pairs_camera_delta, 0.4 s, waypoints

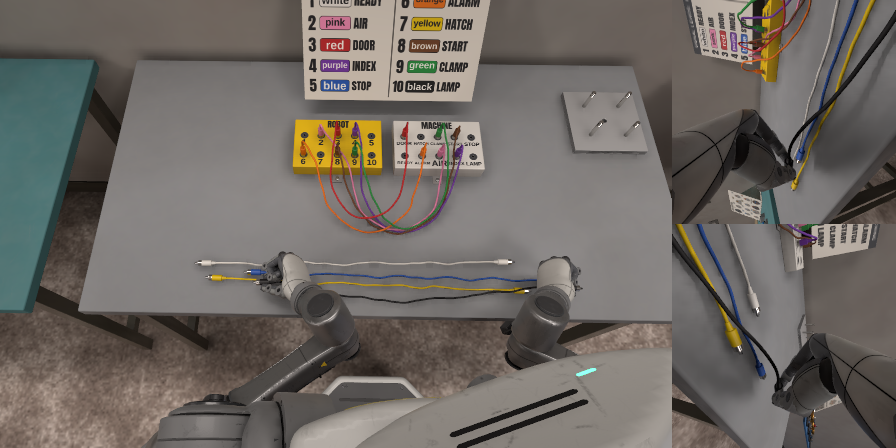R 499 133 1010, 73 28 62, 2 -92 39, 2, tips 16 37 135, 17 62 136, 7 49 67, -11 47 60. L -148 124 1016, -73 26 63, -4 91 -41, 1, tips 16 -38 135, 18 -63 136, 7 -49 68, -11 -46 60. Base. Camera 1040, 0 -40 -92

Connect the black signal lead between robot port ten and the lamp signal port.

R: position x=-39 y=-115 z=-32 rotation rx=+0.5 ry=-22.1 rz=+9.1 grip=-2 thumb thumb_x=+2 thumb_y=+17 thumb_z=-5 index index_x=+2 index_y=-16 index_z=-6 middle middle_x=+0 middle_y=+0 middle_z=+1 ring ring_x=+0 ring_y=+0 ring_z=+0 | L: position x=+60 y=-119 z=-29 rotation rx=-4.4 ry=+23.4 rz=-5.8 grip=-1 thumb thumb_x=+3 thumb_y=-17 thumb_z=-6 index index_x=+2 index_y=+15 index_z=-6 middle middle_x=+0 middle_y=+0 middle_z=+0 ring ring_x=+0 ring_y=+0 ring_z=+1 | base forward=+0 left=+0 turn_left=+0.0
